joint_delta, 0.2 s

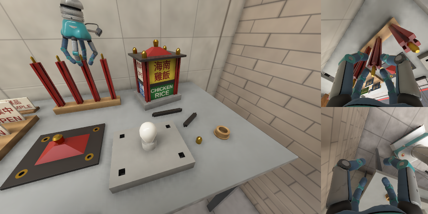R joints 81 88 -101 114 -89 60 120, 388 -417 130, 1 0 -100, -19 98 0, 55, tips 0 -34 123, 34 0 123, 0 34 123, -34 0 123. L joints 87 69 -91 79 -82 85 -33, 515 435 211, -9 15 -99, 52 -84 -17, 39, tips 0 26 123, 27 0 123, 0 -27 123, -27 0 123. Torso joints 417. Base. Head 15 35. Camera 162 23 306, 79 21 -58, 26 -97 0

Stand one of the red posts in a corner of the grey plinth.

R500500500500500500500499t500500500i500500500m500500500r501500500 L494500499501497493500478t500493498i490500497m500510497r510500497 B500500500 E500500
